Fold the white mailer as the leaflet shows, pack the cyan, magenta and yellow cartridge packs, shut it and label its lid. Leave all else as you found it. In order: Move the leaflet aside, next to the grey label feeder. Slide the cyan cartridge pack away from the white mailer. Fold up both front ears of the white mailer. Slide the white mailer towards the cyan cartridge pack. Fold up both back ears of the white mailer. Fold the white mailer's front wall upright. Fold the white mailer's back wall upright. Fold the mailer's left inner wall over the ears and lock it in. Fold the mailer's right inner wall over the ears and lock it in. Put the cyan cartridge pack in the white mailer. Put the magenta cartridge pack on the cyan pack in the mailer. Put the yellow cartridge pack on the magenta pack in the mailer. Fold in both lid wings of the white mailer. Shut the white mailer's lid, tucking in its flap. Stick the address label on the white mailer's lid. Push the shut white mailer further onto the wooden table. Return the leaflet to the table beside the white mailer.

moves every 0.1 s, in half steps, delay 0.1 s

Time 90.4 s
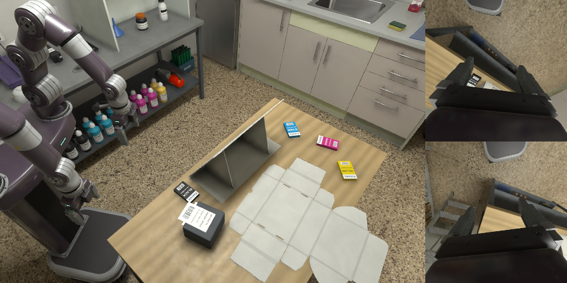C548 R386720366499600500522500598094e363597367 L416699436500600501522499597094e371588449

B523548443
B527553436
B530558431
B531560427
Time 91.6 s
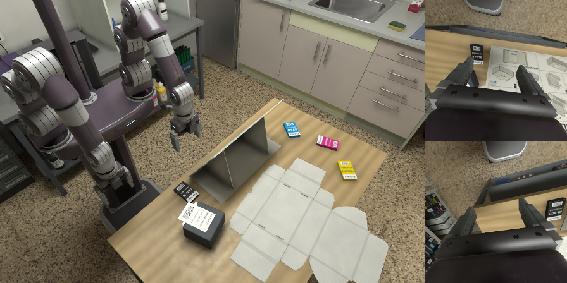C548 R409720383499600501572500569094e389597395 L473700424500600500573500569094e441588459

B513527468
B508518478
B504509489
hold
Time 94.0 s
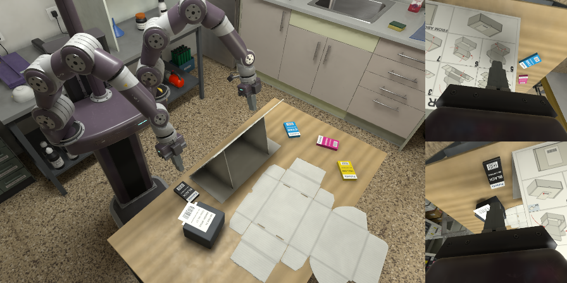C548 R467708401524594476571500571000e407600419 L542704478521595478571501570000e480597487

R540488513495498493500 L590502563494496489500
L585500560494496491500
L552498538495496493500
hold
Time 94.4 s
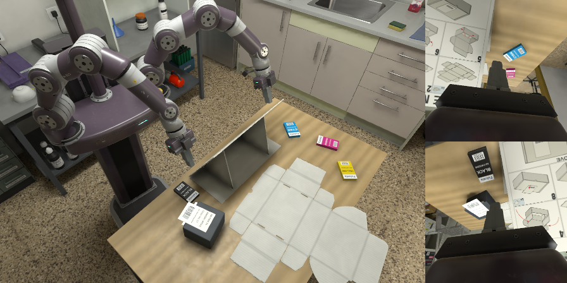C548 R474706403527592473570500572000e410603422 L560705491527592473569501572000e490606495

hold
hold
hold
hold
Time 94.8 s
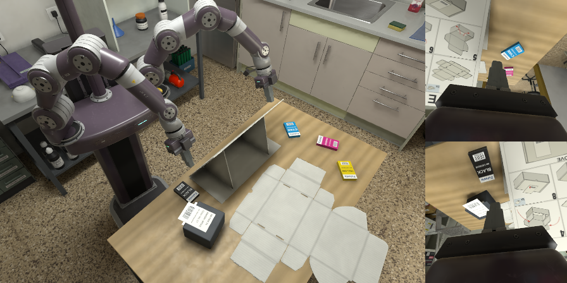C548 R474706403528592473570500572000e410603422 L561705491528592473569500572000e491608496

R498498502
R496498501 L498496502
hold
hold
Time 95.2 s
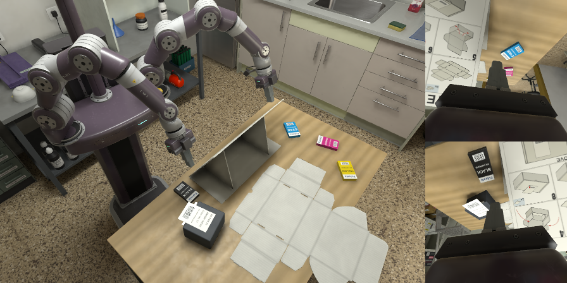C548 R474706403528592473569500572000e410602422 L561705492528592473569500572000e491608496

hold
R508524499500498500500 L499524492
R521548498 L501550484
R525560496 L501560482500498500500
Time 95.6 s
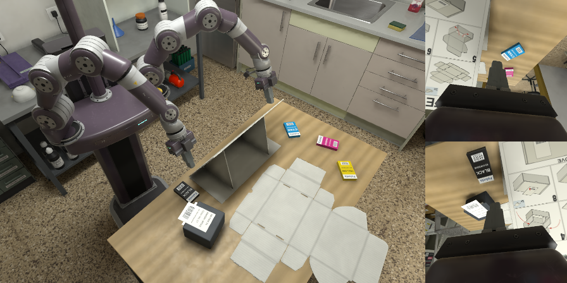C548 R475709403528592473569500572000e411604422 L561709491528592473569500572000e492609496

R527552499500498498500 L499552482
R521534506 L491532480
R516516513 L483512481
R513504517 L481500482
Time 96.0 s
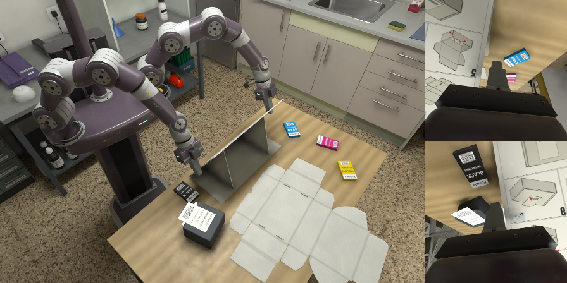C548 R481719403528592474568500573000e418613421 L561719486528592473568500573000e495615495

R513502517 L483500483
R510502512
L493502495
hold
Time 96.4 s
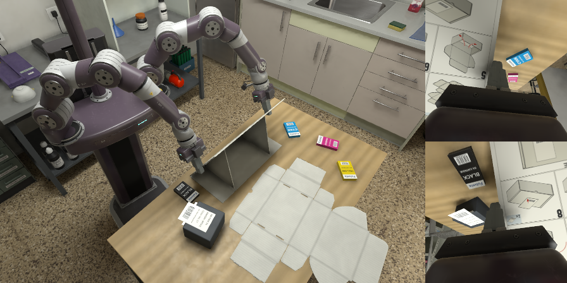C548 R483719405528592473569501573000e420615423 L559719484529592474568499573000e494614493

hold
R506500509 L489500492
R508498510 L488498490
R508488510500498498500 L488488490
R508476510 L487476492
R508454510 L485458491
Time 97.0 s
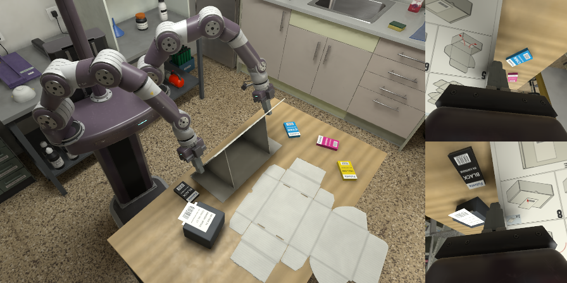C548 R483719405527592472569501572000e420614423 L559718484530592475568498573000e494613493

R506436509 L483444491
R506424509 L483434491
R506420509 L484428489
R499422506503502496500 L486432477497506504500
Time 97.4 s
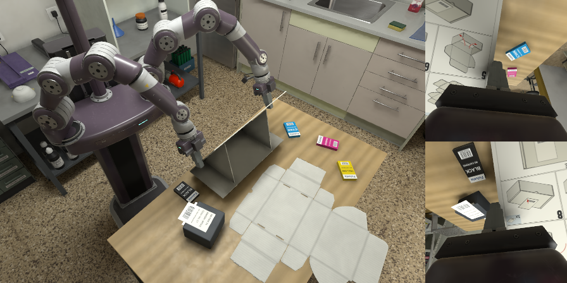C548 R483708405527592472569502573000e416608423 L559707484530592475568498574000e489606492

R487428502503508496500 L487440461497510504500
R474446499501514496500 L487454439497516504500
R460464497501518496500 L486470422497522504500
R456478496503520496500 L483486414497526506500
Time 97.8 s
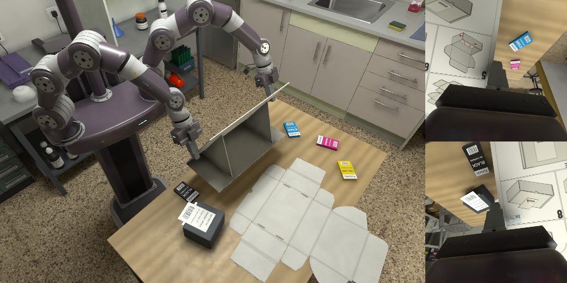C548 R478696404525592471573502568000e409600423 L559694479529592474572497570000e485600489

R458486495503520496500 L481496413495526505500
R460492497501520496500 L481502413495524503500
R464492500501520496500 L481502415495524503500
R471492501502514498500 L478500431497520504500
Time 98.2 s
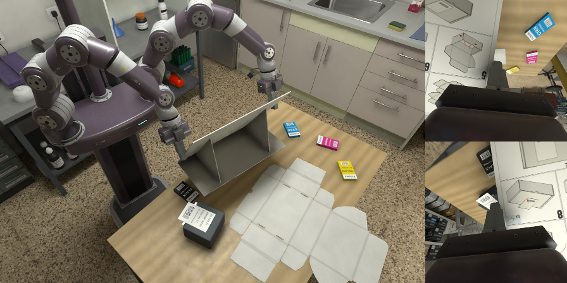C548 R467694401521592466583502555000e402596423 L559692462524592469582498557000e486601482

R485492503503510496500 L479500449497514504500
R497492506503504496500 L481502470
hold
L483500493495504503500
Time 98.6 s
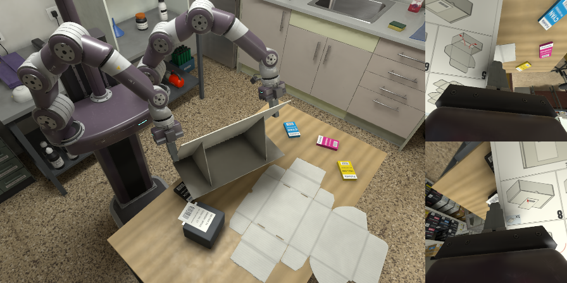C548 R461694400517592464588502547000e400595424 L558692452521592468587498550000e487602478

hold
R511494508 L483500493
hold
B500500499
B500500496
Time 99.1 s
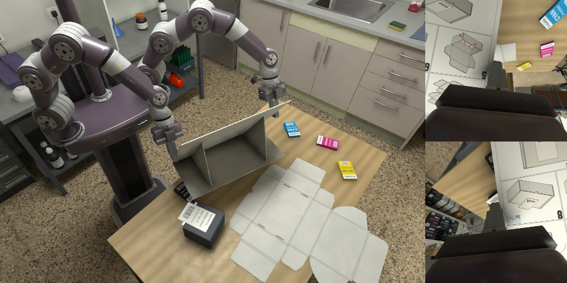C548 R461694400517592464588502547000e400595424 L558692452521592467587498549000e487602478

B501500493
B501499491
B501499489
B501499487
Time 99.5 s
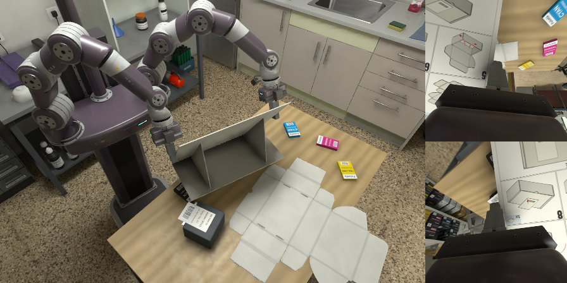C548 R460694399516592464589502546000e399595423 L558692449520592467588498547000e487602476

B501500485
B501500484
B501499483
B502499483
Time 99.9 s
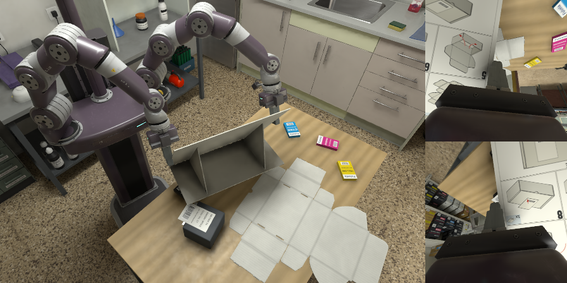C548 R457694395515592463591502542000e397595422 L557692441519592466590498544000e487602472

B502499483
B501500484
B501499485
B501499486
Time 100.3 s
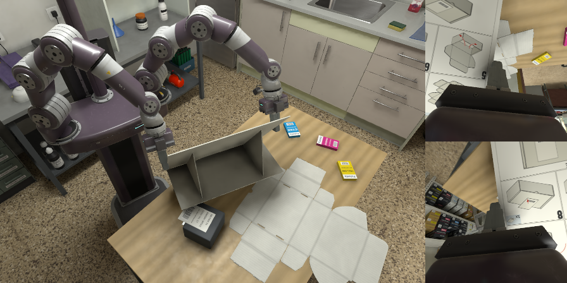C548 R454694391513592463593502537000e395595421 L556692432517592465592498539000e488602466

B501500488
B501500490
B501500493
R513492506 B500500496
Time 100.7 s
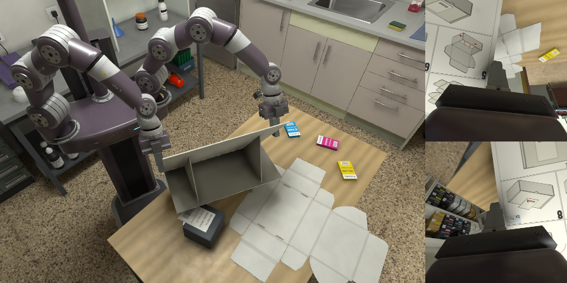C548 R451694388511592462594502534000e393595420 L555692425516592464593498536000e488602462

hold
B500500498
B500499496
B501499493
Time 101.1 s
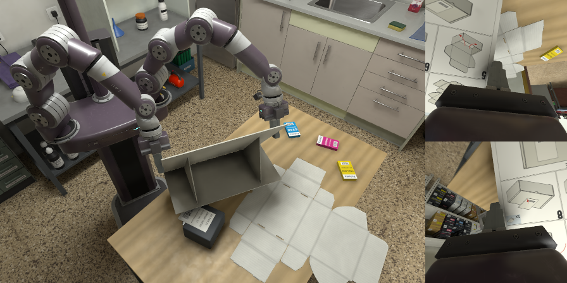C548 R450694388511592462594502533000e393595420 L554692424516592464594498535000e488602461

B501500491
B501500489
B501499487
B501499485
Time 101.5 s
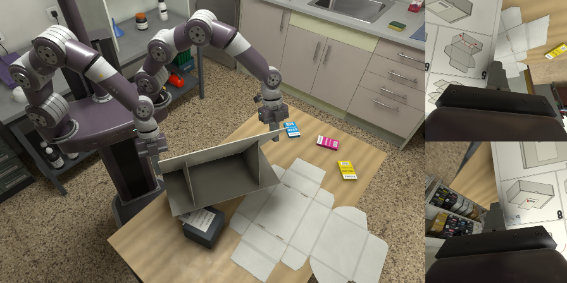C548 R448694385510592462595502531000e392595420 L553692419515592464595498532000e488602458

B501500484
B501500483
B502499483
B502499483
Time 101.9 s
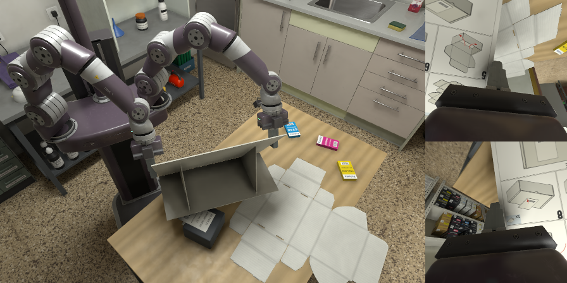C548 R444694382508592462596502526000e390595419 L551692411513592463596498528000e487602453

B501499484
B501499485
B501500486
B501500488
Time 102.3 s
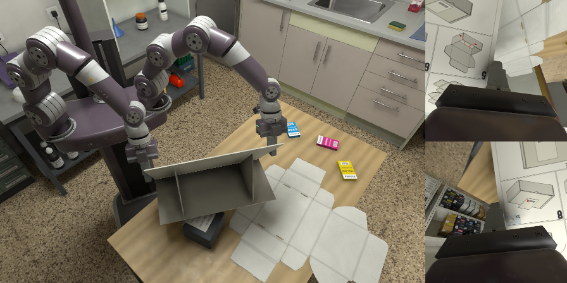C548 R440694379506592461598502522000e388595418 L548692403511592462597498523000e486602447

B501500491
B501499494
B500500496
hold
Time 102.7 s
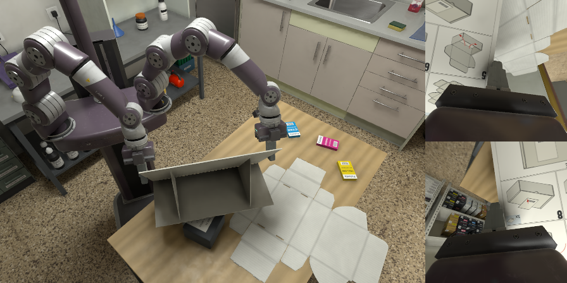C548 R438694377505592461598502519000e386595418 L547692398510592462598498521000e486602444

B500500498
B501500496
B501500493
B501499491
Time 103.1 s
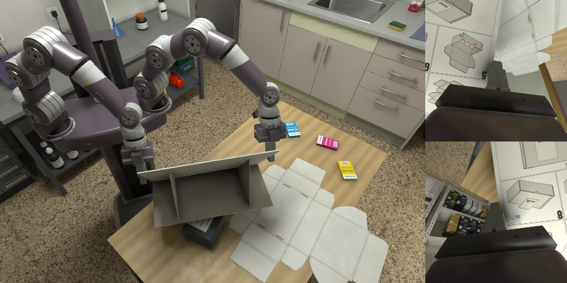C548 R437694377505592461598502518000e386595418 L546692397510592462598498520000e486602443

B501499489
B501499487
B501500486
B501500485
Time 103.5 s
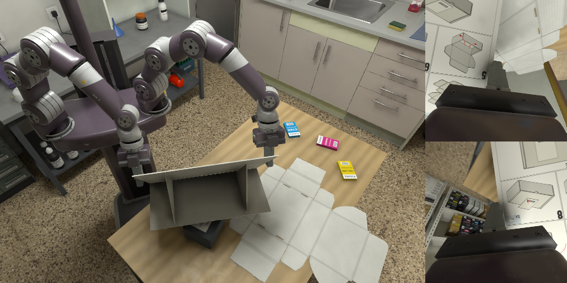C548 R434694374504592461599502515000e384595417 L544692391509592462599498517000e485602440

B501499483
B501499482
B501499483
B502500483
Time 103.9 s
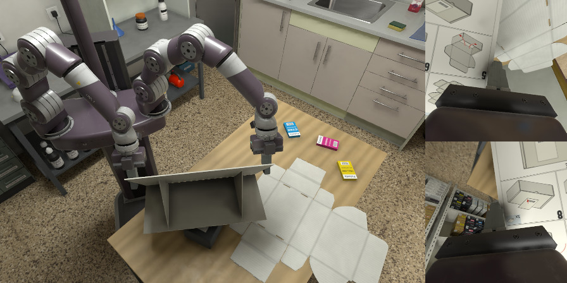C548 R430694372502592461599502510000e382595417 L540692383507592461599498512000e484602434

B502499484
B501499485
B501499487
B501500488
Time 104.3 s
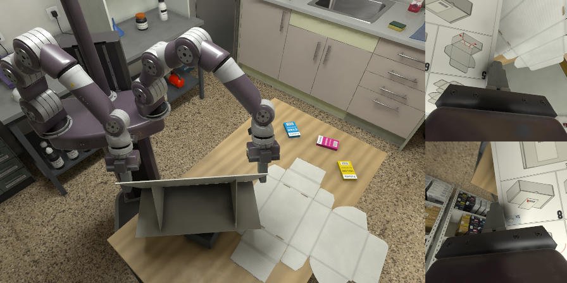C548 R426694369500592461600502505000e380595417 L536692375505592461600498507000e482602429

B501500490
B500500492
B500500495
B500500497
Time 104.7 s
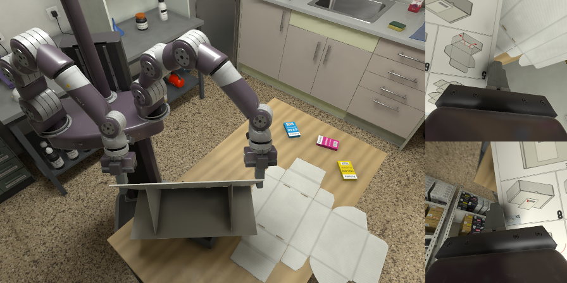C548 R423694368499592461600502502000e379595417 L533692370504592461600498504000e481602426

hold
B500500497
B501500495
B501499492
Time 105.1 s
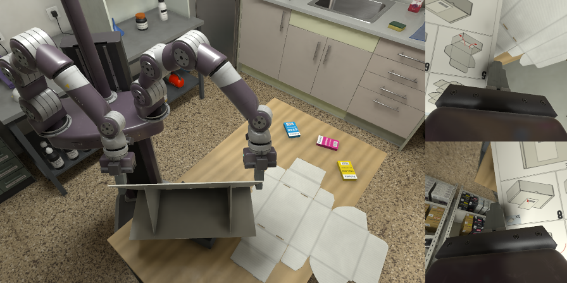C548 R422694368498592461600502502000e378595417 L532692369503592461600498503000e481602425

B501499489
B501499487
B501500486
B501500485
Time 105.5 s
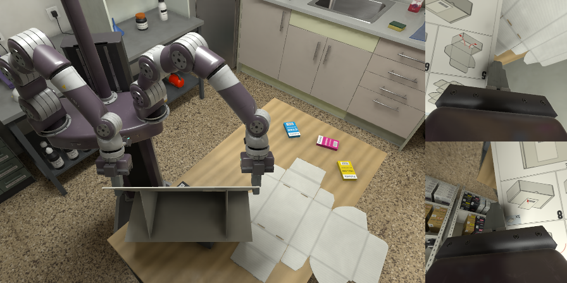C548 R419694366497592461600502498000e377595416 L529692364502592461600498500000e479602422

B501500483
B502499483
B502499483
B501499483
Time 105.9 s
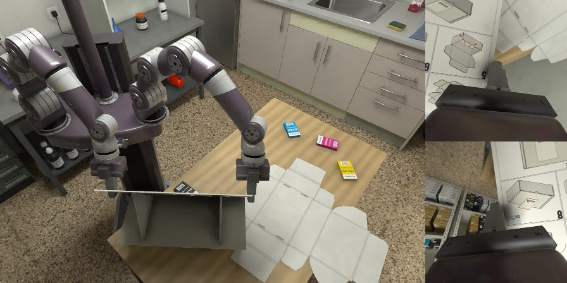C548 R415694364495592461600502494000e375595416 L525692357500592460600498495000e478602417

B501499484
B501499486
B501500488
B501500490
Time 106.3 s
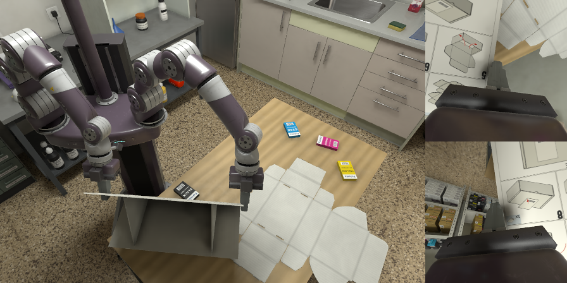C548 R410694362494592461599502489000e372595416 L519692350499592461600498491000e475602412

B501500493
B500500495
hold
B500500498
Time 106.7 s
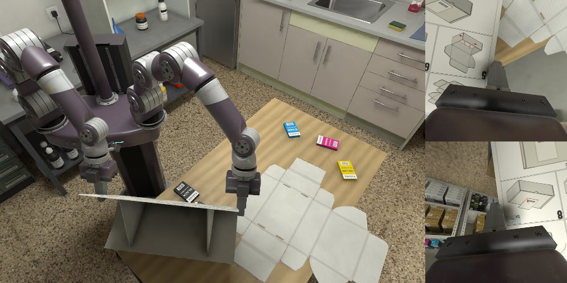C548 R407694361493592462599502487000e371595417 L517692346498592461599498489000e474602410

B501499495
B501499491
B501500488
B501500486
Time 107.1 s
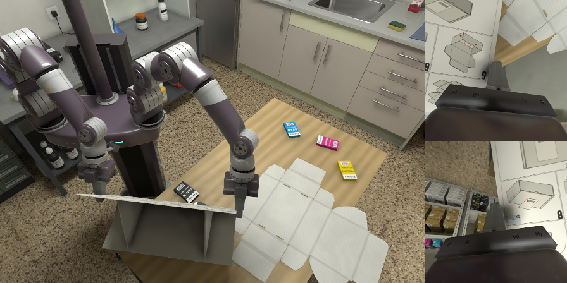C548 R406694361492592462599502485000e370595417 L515692345497592461599498487000e473602408

B501499484
B501499484
B501500486
B501500489
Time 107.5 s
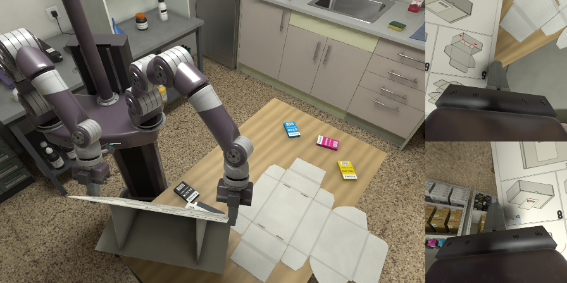C548 R401694360490592462598502481000e368595417 L509692338495592461598498483000e470602404

B501499492
B501499495
hold
hold
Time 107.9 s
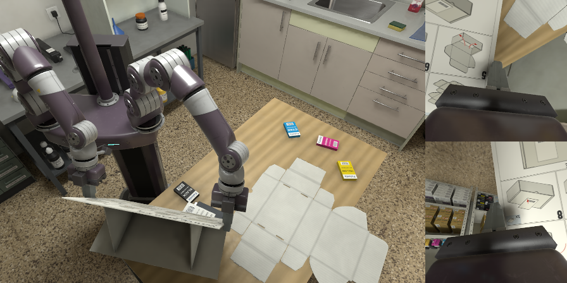C548 R398694359489592462598502478000e367595417 L506692335494592461598498480000e469602402

hold
R508492503499502496500 L474500497501506504500
R499492508499508496500 L460500483501510504500
R487494514499512494500 L443500467501516504500
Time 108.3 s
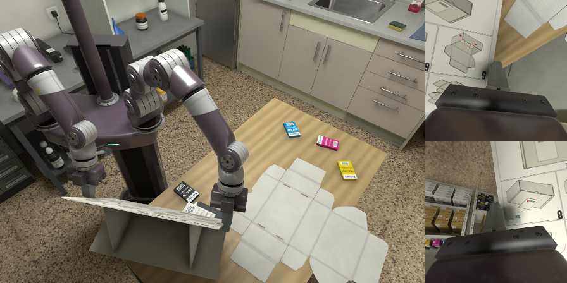C548 R398694359489592463597502477000e367595417 L505692334494592461598498479000e469602401

R480494519499516494500 L429500457501522504500
R480492521499520496500 L421500453501524506500
R482492521499520496500 L419500455501524506500
R484494521499520496500 L418500457501524506500
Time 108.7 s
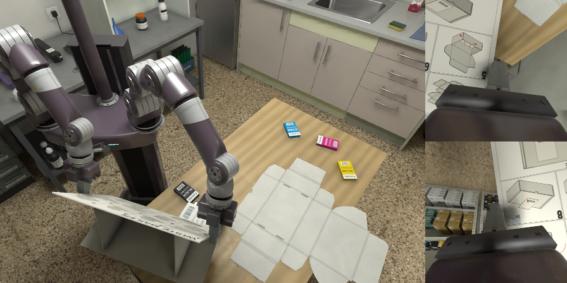C548 R392694364485592464594502465000e365593419 L495692324489592462594498467000e465604396

R487494518499518496500 L420500459501524504500
R492500513501514496500 L432506469501520504500
R499508506499510496500 L446516482501514506500
R506528501 L464536496501508506500
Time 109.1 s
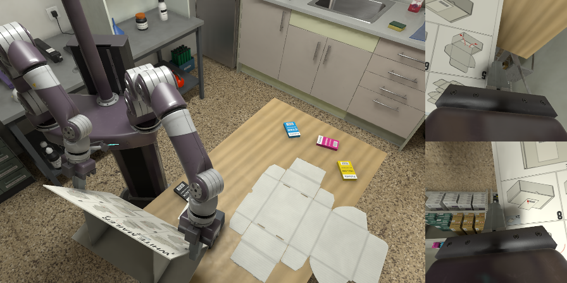C548 R386695368479592467587502452000e363593421 L483692314484592465589497454000e461607389

R513546496 L477554504
R515558495 L482566509
R516562493 L484570509
R515558495 L482566511
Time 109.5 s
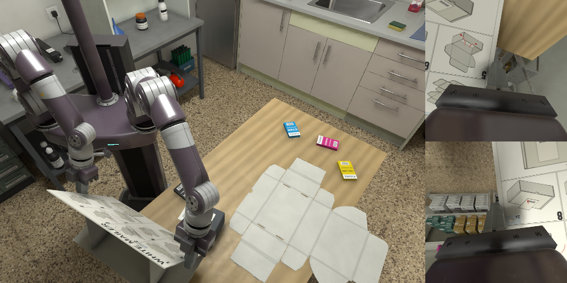C548 R386705369478592467586503449000e367597418 L480702312483592465587498451000e462612386

R515550495 L481558513
R515538495 L481548513
R516528493 L481538513
R516518493 L481530513
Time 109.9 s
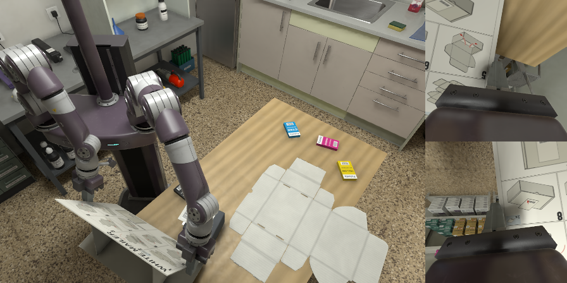C548 R386717369478592467586503449000e372605414 L480714312483592464587497451000e464618382

R516510493 L481522513
R516506493 L481516513
R514506492501498494500
hold
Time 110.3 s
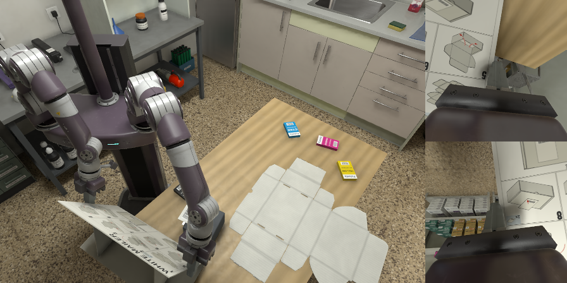C548 R386719369478592466586502449000e373607413 L480717312483592463587497452000e464620381

hold
R500502498501496494500 L489506506505506507500
R489494506499496492500 L498500500506508509500
R479482515 L514474502
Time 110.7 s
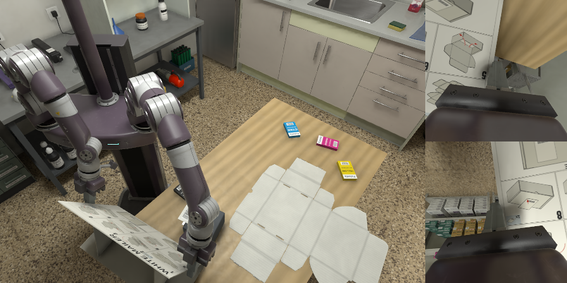C548 R386719369479592466586501450000e372607413 L480718312482592464587498451000e465621381

R475468526499500496500 L529444509502502502510
R479448537 L527436521502502500507
R480436541500498500500 L519448530505504497511
R470448529506492499500 L498474542510510492500
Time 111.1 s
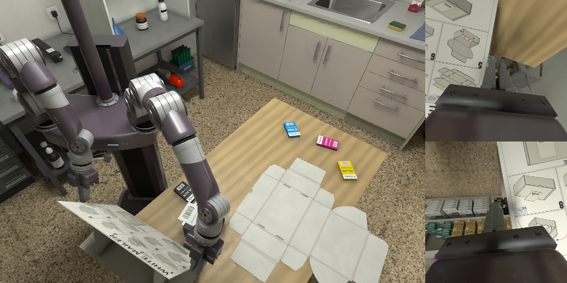C548 R382713374483592465587497450000e366601419 L484710313478592467586502448006e467619383

R455470510513486498500 L478500555517518487524
R442486496517482497500 L465514559521522484500
R437494491517480495500 L462518562522522482519
R435498490517478495500 L464518565519520483500
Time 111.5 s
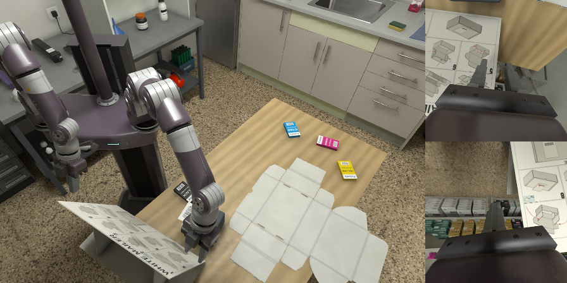C548 R374705377488595471591499458000e357592423 L482708323483596479579501439039e463613386

R435498490517476497500 L464516567519520483518
R435496490517476497500 L464516567521522484500
R433496490517478497500 L467516561521520484500
R433498490517478497500 L479510539514514488500
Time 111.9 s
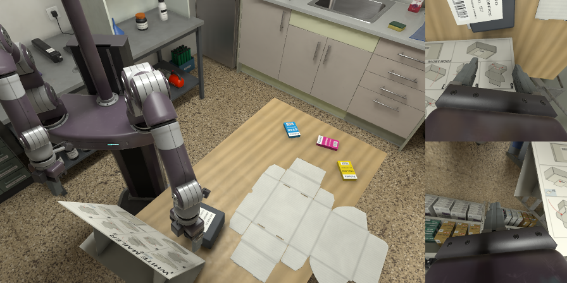C548 R361705374496598482596499474000e350588416 L475712337493600495569501428076e457608388

R433498490517476497500
R434496492517476497500
R438496493517478497500
R462498497510486500500
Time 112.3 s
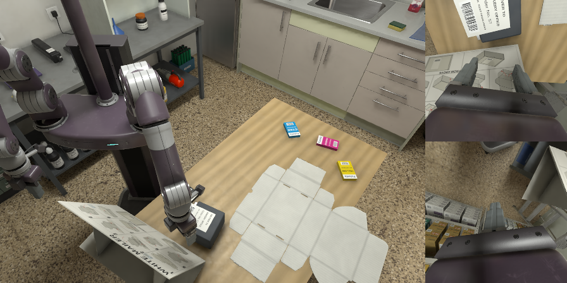C548 R347705372502600495599498490000e342587411 L472713341498600501565502424076e454607388

R486498499504494501500 L497498504
hold
hold
hold
